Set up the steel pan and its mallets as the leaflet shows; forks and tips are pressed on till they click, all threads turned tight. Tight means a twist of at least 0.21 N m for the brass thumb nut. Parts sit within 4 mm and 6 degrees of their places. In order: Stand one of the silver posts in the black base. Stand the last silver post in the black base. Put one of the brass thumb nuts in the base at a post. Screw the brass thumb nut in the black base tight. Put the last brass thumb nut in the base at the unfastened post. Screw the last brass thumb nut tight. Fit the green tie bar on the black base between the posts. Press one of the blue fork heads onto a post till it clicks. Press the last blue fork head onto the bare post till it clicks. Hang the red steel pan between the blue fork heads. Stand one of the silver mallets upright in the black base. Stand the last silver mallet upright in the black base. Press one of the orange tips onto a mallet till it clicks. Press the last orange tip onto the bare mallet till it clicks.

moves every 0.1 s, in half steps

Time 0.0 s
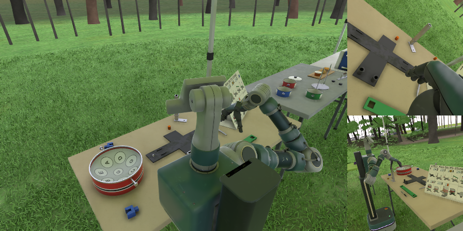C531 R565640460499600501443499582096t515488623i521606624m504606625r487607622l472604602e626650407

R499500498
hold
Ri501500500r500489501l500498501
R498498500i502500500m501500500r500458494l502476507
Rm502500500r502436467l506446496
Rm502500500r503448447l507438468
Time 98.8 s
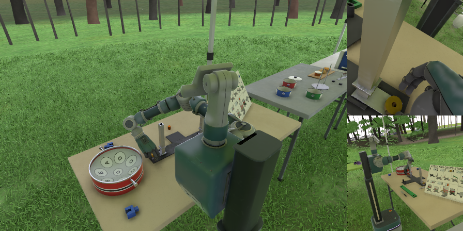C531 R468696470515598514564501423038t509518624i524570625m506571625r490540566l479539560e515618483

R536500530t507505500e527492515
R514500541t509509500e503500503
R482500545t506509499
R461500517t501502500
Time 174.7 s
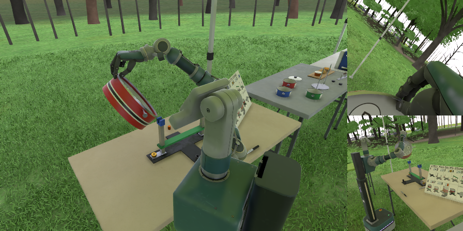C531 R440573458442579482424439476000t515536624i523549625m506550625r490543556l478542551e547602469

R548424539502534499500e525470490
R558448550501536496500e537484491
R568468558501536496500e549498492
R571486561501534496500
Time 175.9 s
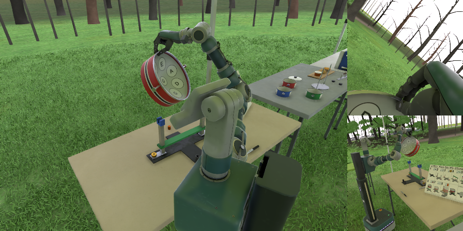C531 R481562499445579527429439535000t515536624i523549625m506550625r490543556l478542551e571605465

R567500560500536498500
R564512555500536498500t506546471i495481490m498481488
R558528550499534496500
R546550538499534496500
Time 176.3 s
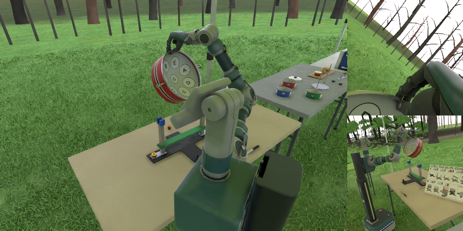C531 R495566512454579541440439552000t515537624i523549625m506550625r490543556l478542551e576609464

R532572527500532498500
R519586513500526498500
R508592502499520498500
R501586494499514498500
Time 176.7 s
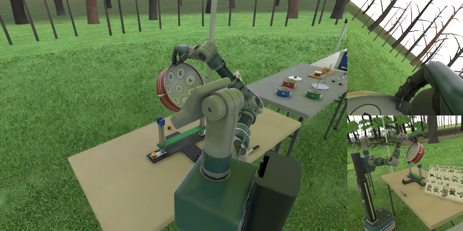C531 R500584518463579549452438562000t515536624i524549625m506550625r490543556l478542551e585619461

R500574492499508498500
R502546492497504497500
R501518494497502497500
hold
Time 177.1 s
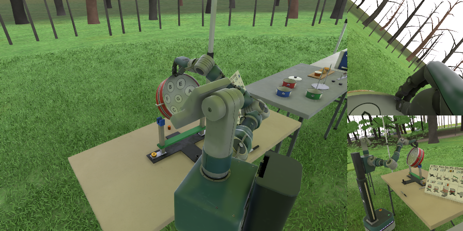C531 R500596517465579551454439564000t515536624i524549625m506550625r490543556l478542551e590624458

hold
hold
hold
hold
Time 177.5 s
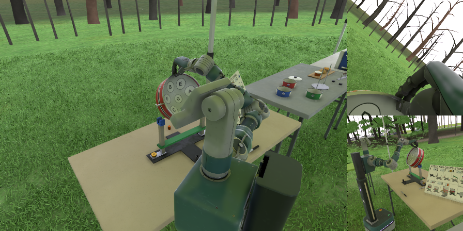C531 R500596517466579551454439564000t515536624i524549625m506550625r490543556l478542551e590624458

R502492492
hold
hold
hold
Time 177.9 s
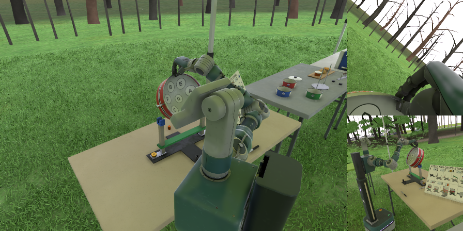C531 R500596517466579551454439564000t515536624i524549625m506550625r490543556l478542551e590624458

R499508496498502500500
R499524498
R500544500497504497500e513522489
R502554499
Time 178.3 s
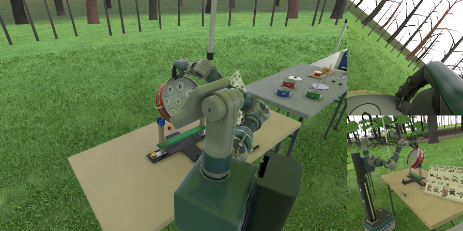C531 R500602518466579551455439565000t515536624i524549625m506550625r490543556l478542551e592626457

R501558496
R503558495
R501552494
R501546494
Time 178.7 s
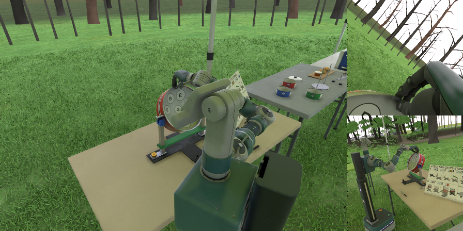C531 R500615518467579551456439566000t515536624i524549625m506550625r490543556l478542551e596630453

R501532494t507547470i494482490
R501520494
R501508494
R501500494496500499500
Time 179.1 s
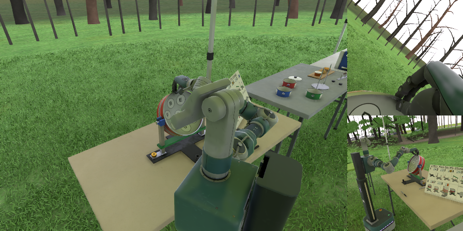C531 R500621518467579551456439566000t515537624i524549625m506550625r490543556l478542551e598631451

hold
R501492496
hold
R498496501493500494500
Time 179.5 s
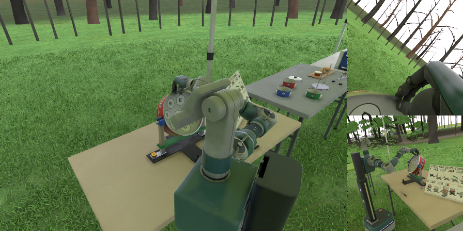C531 R500621518467580550456440566000t515536624i524549625m506550625r490543556l478542551e598631451

R492502506490500491500
R486510513485500488500
R483516518481500485500
R482520520479500484500
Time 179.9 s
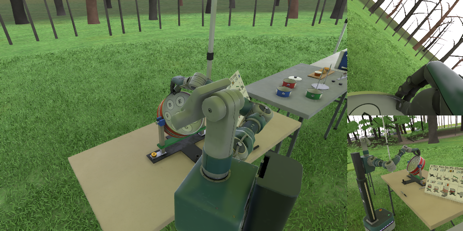C531 R497625522473587541451451572000t515537624i524549625m506550625r490543556l478542551e594627455

R482526520478500482500
R482528520478498482500
R485532519478498482500
R486534515478500482500
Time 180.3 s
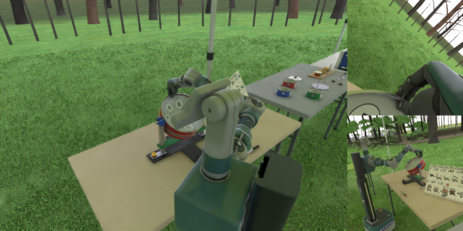C531 R494632526484595526446469578000t515538624i524550625m506550625r490543556l478542551e586622460

R488536514478500482500
R489538512478500482500
R492540508480500482500
R494540507479500484500
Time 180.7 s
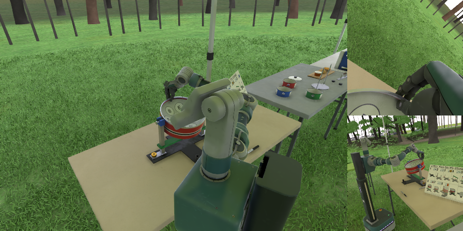C531 R492640529496599511443488581000t515538624i524550625m506550625r490543556l478542551e578618464

R497536503481500485500
R498530500485500488500e478488507
R500522498490500491500e489488501
R501510496495500495500t507544471i493479489
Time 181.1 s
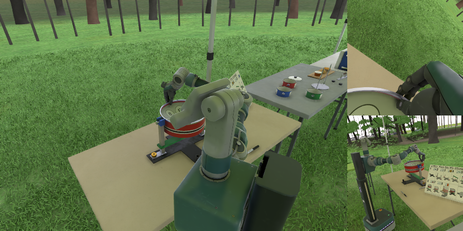C531 R491646529503600501442501582000t515539624i525551625m506551626r490543556l478542551e573616466

hold
hold
R505498497
R506496500
R510496502
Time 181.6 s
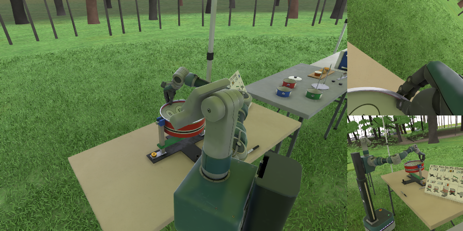C531 R491646529503600501442501581000t515539623i524551625m506551626r490543556l478542551e572615466

R514498503
R512500503
R508502502
R504502499
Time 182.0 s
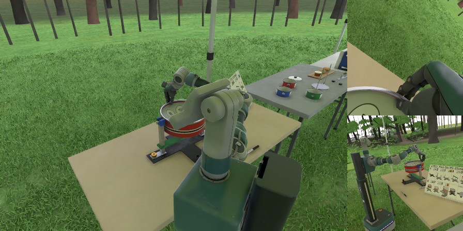C531 R492646530503600501442501581000t516539623i524551626m506551626r490543556l478542551e573616466

R501502496
R501500496
hold
hold
R503502497502502500500t503525489i497488495m499489494
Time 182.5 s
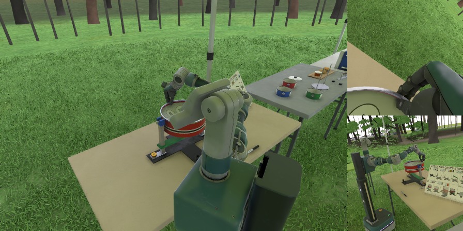C531 R492646530503600501442501582000t515539623i524551626m506551626r490543556l478542551e573616466

Rt501500500i500499500m500499500
R503500497t500499500i500501500m499501500
Rt499499500i499501500m499501500
R503494497t499499499i499502499m499501499
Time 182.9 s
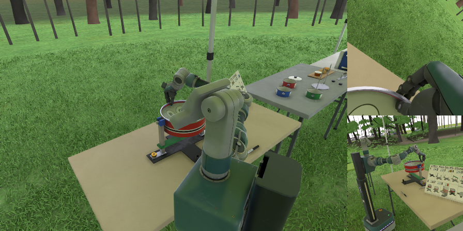C531 R492647530503600502443501582002t516537624i524553626m507553626r490543556l478542551e573616466

R503490497t500498499i499502499m500502499
R501482496t500492500i501510499m500510499r500500503l500500502
R499474496t500487501i500516500m500518499r500499504l500499503
R499460496t499485501i500517500m500517500r500498507l501497504
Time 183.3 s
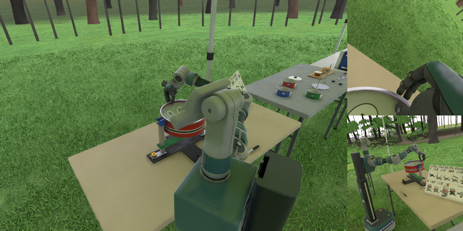C531 R492644530503600501443501582018t516530624i524562625m507563625r490542558l478541553e573615466

R499450496t499491500i499510500l501498505
R499450496t500496500i500504500m500503500r500500504l500500503
R499458496r500500502l500500503
R499474498r500500502
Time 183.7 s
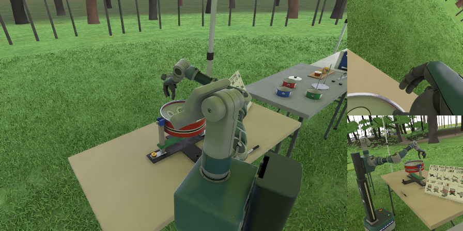C531 R492634530503600501443501582037t515521624i524572625m507573625r490541564l478540557e570613467

hold
R501498496l500500501
Rr500499501
hold
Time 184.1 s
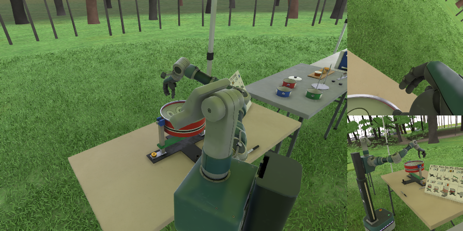C531 R492633530503600501443501582037t515521624i524572625m507572625r490541565l478539559e570613467

Rt500497501i499505501m499496498
Rt500487502i497516502m498483487l501500501
Rt500475501i494526501m499472467
Rt500472498i493526498m500477458
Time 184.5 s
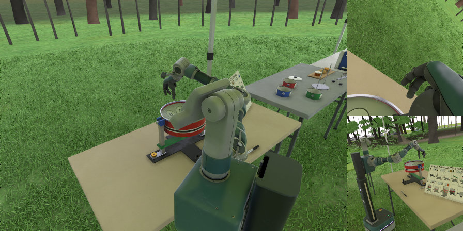C531 R492633530503600501443501582048t515509626i521588628m505555611r490540566l479539560e570613467

Rt500479497i494518496m501489465
Ri497508497m501497484
Rm501499494
Rm500500497
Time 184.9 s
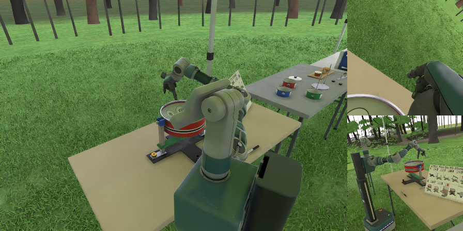C531 R492633530503600501443501582071t515488623i516605624m506543577r490540566l479539560e570613467

Rm500501497
hold
B494498495
B483494486
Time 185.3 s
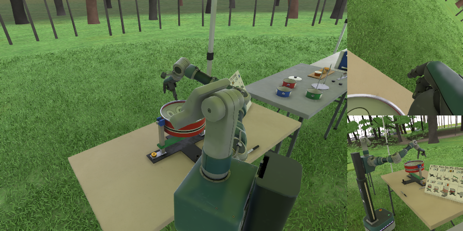C531 R492633530503600501443501582072t515488623i516606624m506544574r490540566l479539560e571613467

B469489474
B457486463
B448483454
B442481450
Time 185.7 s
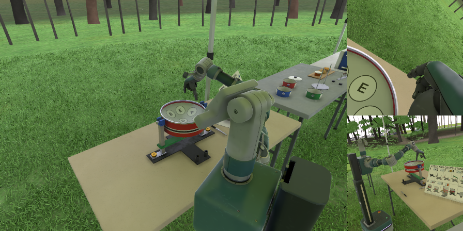C531 R528633529503600501451501587072t515488623i516606624m506544574r490540566l479539560e600613458

B439480448
B439481448
B442482450
B449484456
